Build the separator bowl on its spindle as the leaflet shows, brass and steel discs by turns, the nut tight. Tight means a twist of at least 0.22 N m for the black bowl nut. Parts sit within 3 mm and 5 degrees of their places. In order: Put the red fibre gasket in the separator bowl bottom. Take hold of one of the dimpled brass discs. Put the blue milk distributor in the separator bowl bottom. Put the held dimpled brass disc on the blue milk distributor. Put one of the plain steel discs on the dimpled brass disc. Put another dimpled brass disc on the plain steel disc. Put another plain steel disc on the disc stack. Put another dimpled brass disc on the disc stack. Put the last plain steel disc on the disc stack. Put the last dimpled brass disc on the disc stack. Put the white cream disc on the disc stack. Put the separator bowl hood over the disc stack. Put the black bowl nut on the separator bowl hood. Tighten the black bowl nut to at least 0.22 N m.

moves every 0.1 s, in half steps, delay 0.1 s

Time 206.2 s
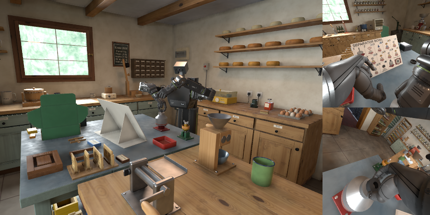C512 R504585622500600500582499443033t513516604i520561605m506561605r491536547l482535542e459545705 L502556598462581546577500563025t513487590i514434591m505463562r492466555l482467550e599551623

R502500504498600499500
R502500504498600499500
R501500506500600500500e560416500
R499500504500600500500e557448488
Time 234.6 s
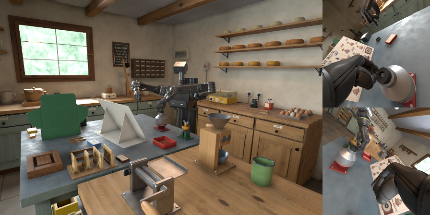C512 R455576655507597475524474406000t518537567i514540604m505537562r492534556l481532550e435547762 L503587619498600499599502490000t504456597i518440607m505451604r492465548l482466544e602538627

Lt509540506i502489498m500481500
Lt514535502i500495499m500492500r500500502l500500501
Lt510514500i500499500m500497500l501501502
Lt504497500m500502500r500500501l501500502
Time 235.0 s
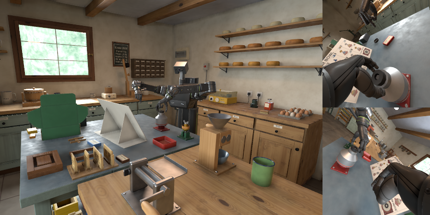C512 R456576656506597475524474406000t518537567i515540604m505537562r492534556l481532550e435547761 L505587623499600499599501488058t510497604i520427605m505427605r492466554l482467548e601539627

Lt500491501i500502501
Lt498492501
Li500501500
hold
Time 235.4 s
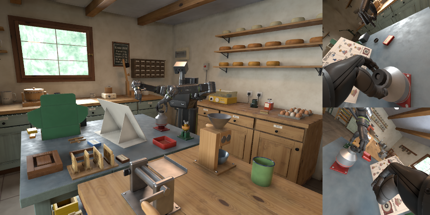C512 R456576655506597475524474406000t518537567i515540604m505537562r492534556l481532550e435547761 L504587622500600500599500488053t513495604i520429606m505429605r492466555l482467550e601539626

hold
L501500503t500498500i500503500m500503500
L499498504t500496500i500505500m500505500
Li500505500m500505500
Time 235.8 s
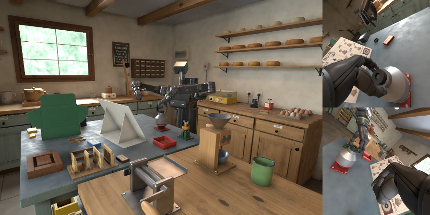C512 R455576655506597475524474406000t518537567i515540604m505537562r492534556l481532550e435547761 L504587622500600500599500488050t513493605i520430605m505429605r492466555l482467550e601539626

Lt500496500i500505500m500505500
Lt500496500i500505500m500505500
Lt500496500i500505500m500505500
L502500501t500496500i500499500m500505500
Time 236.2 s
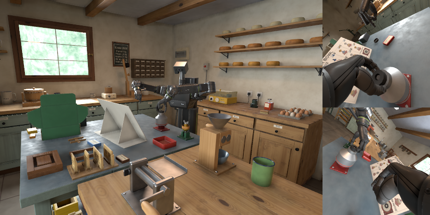C512 R455576655506597475524474406000t518537567i514540604m505537562r492534556l481532550e435547761 L504587622500600500599500488041t513489605i520435605m505435605r492466555l482467550e601539626

Lt500496500i500499500m500499500
Lt500495500
L503500502500502500500t500492499i499505500m500505499
L502498501500514500500t501480495i499513498m500513497r500500498l500500498
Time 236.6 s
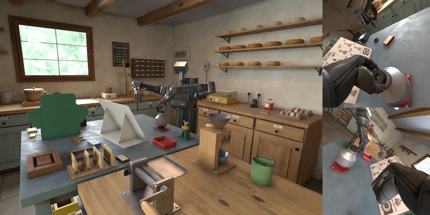C512 R456576655506597475524474406000t518537567i515540604m505537562r492534556l481532550e435547761 L504587622500600500599500488036t513485605i520435605m505436605r492466555l482467550e601539626

L502498501500530500500t502473491i498516496m500517494
L502498501500540500500r500500497
L502498504500542500500t501471490i498517496m500517494l500500498
L502498504500530500500t499468487i498519495m500518493r500500498
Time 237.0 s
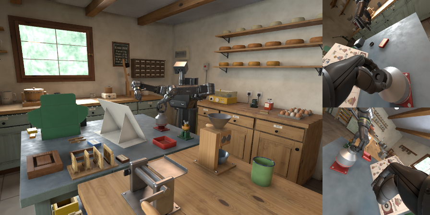C512 R455576655506597475524474406000t518537567i515540604m505537562r492534556l481532550e435547761 L504587622500600500596500471032t517482604i519437605m505439605r492466553l482467548e599542625

Lt498464485i499521494m500520492r500500498l501500498
Lt497463484i499522494m500521492r500500498l501499498
L502498504500504500500t496463484m500520492r500500498
Lr500500498l500500498
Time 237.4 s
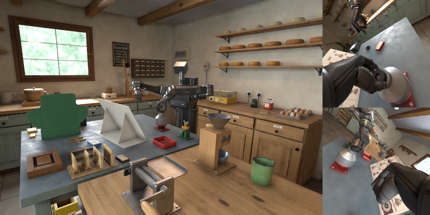C512 R455576655506597475524474406000t518537567i515540604m505537562r492534556l481532550e435547761 L504587622500600500593500462030t518482605i520438605m504439605r492466551l483466545e598544625

hold
Lt495462483i497520494r500499498l500500498
L503498502500502500500
L503498502500512500500
L503498502500526500500t494463483r499499499l500499500
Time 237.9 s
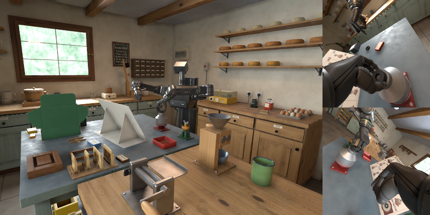C512 R455576655506597475524474406000t518537567i514540604m505537562r492534556l481532550e435547761 L504587622500600500592500461030t518482605i520438605m503440605r492466548l482466543e597544625

L503498502500534500500e475510497
L503498502499536502500
L502498504500526500500t491463483i499522493r500499499l500499500
L503498502500516500500
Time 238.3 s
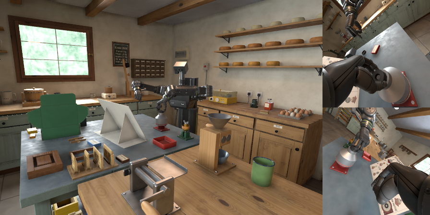C512 R455576655506597475524474406000t518537567i515540604m505537562r492534556l481532550e435547761 L504587622500600500585500447030t520481604i519438605m503440605r491465547l482465543e595545624

Lt488463483
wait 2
Lt492469488i500516496m502516494
Lt495490498i500506499m501505499
Lt500501500i500499500m500499500
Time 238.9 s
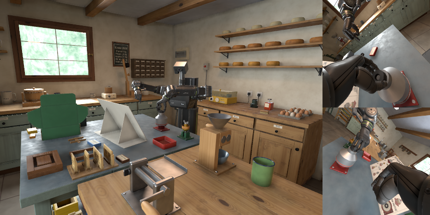C512 R455576655506597475524474406000t518537567i515540604m505537562r492534556l481532550e435547761 L504587622500600500582500443030t521481604i519438605m503440605r492464547l482465543e593546624

Lt499501500
Lt498502500i500499500m500498500
Lt499502500i500498500m500498500
Lt498507500i500495500m500495500r500501501l500501501
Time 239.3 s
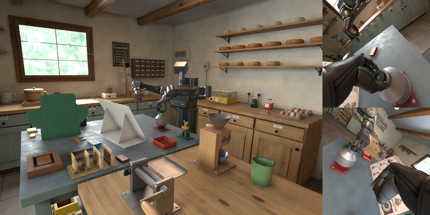C512 R455576655506597475524474406000t518537567i514540604m505537562r492534556l481532550e435547761 L504587622500600500581500442034t521483604i519435606m503438605r492464547l482465543e593546624

Lt495512500i500488500m501488500l500500502
Lt494509500i501491500m502490500r500502505l500501503
Lt494505500i501497500m502495500r500501504l501502505
L501494503t496501500i501503500m502500500
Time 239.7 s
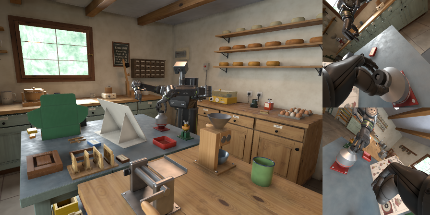C512 R456576655506597475524474406000t518537567i514540604m505537562r492534556l481532550e435547761 L504587622500600500581500441054t517493605i519425606m503427605r492465549l482465545e593546624

L502460501500496500500r500500502l500500502
L505424503500490500500t499499500l500500501
L526404508500474500500m500501500r500500502l500500502e534450514
L550404515500454500500l500500501
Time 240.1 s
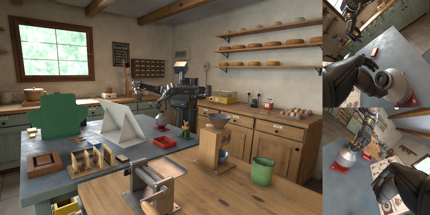C512 R455576655506597475524474406000t518537567i515540604m505537562r492534556l481532550e435547761 L504582622500600500582500443054t513494604i520428606m505427605r492466552l482466548e593544625

L577418522500440500500r500500502l500500501
L596432527500436500500r500500502
L604442528500436500500
L600448528500438500500
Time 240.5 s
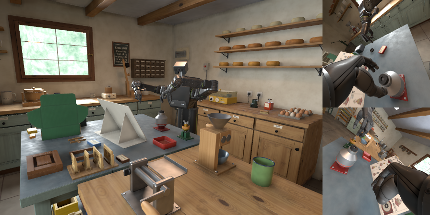C512 R456576655507597475524474406000t518537567i514540604m505537562r492534556l481532550e435547761 L515567625500600500596500472053t513494604i520428606m505428605r492466555l482467550e609535629

L571466520502456501500e573490531
L535482512e535494517
L511494502501494498500e508494506
L500498500
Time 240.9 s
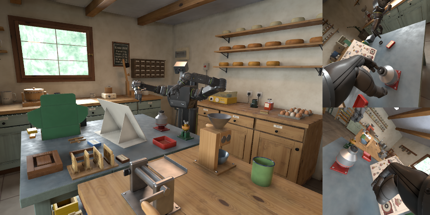C512 R456576655506597475524474406000t518537567i514540604m505537562r492534556l481532550e435547761 L529560629499600500600501501053t513494604i520428606m505428605r492466555l482467550e624533634

hold
Ri500501500
Rt500500506i499508502m500500503
Rt498493524i500524504m499503518
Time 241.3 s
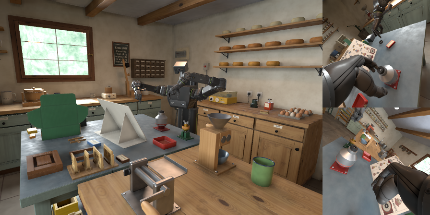C512 R456576655506597475524474406000t518537567i515540604m505537562r492534556l481532550e435547761 L529560629500600500600500501053t513494604i520428606m505428605r492466555l482467550e624532635

Rt496473536i502535503m499521536l501500500
Rt495457529i503538498m500541537
Rt497461514m501549524
Rt499475500i502515496m501531507
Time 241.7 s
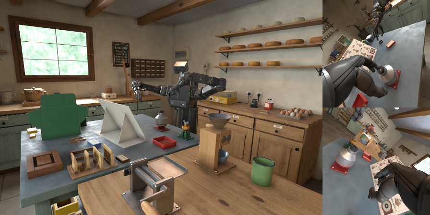C512 R456576655506597475524474406037t514515603i516574608m504554598r492534556l482532550e435547761 L529560628500600500600500501053t513494604i520428606m505428605r492466555l482467550e624532634

Rt500490498i504509498m501517501
Rm500506499
Rm500504500
hold
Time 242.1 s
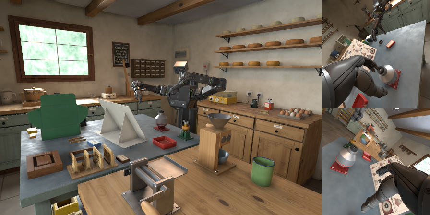C512 R456576655506597475524474406081t513490604i519588605m505588606r492534556l482532550e435547761 L529560629500600500600500501053t513494604i520428606m505428605r492466555l482467550e624532634

hold
hold
hold
hold
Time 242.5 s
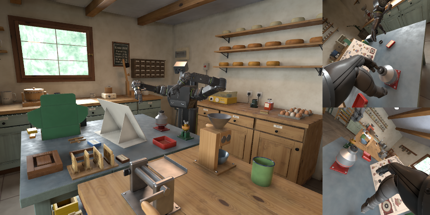C512 R456576655506597475524474406081t513490603i520589604m505590605r492534556l482532550e435547761 L529560629500600500600500501053t513494604i520428606m505428605r492466555l482467550e624532634

hold
hold
hold
hold
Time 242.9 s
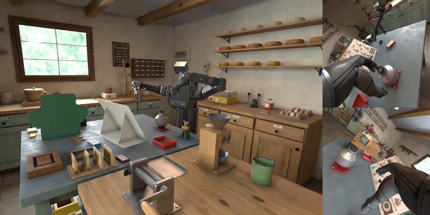C512 R456576655506597475524474406081t513490603i520589604m505590605r492534556l482532550e435547761 L529560629500600500600500501053t513494604i520428606m505428605r492466555l482467550e624532634

done
